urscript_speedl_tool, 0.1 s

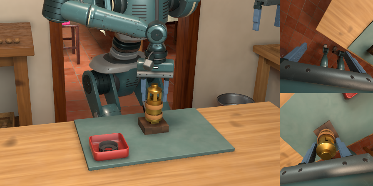R 58 485 1146, 1 100 0, -100 1 7, 55. L 452 294 1368, 0 100 0, -80 0 -59, 110. Base. Camera 605, 1 38 92, 100 -3 0

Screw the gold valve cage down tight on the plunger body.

speedl(in_tool([-0.003, 0.002, -0.003, -0.05, 0.01, -2.04]), a=5) # right
rq_move(127) # right
speedl(in_tool([0.000, 0.000, 0.000, 0.00, 0.00, 0.00]), a=5) # left
rq_move(0) # left
set_base([0.000, 0.000, 0.00])
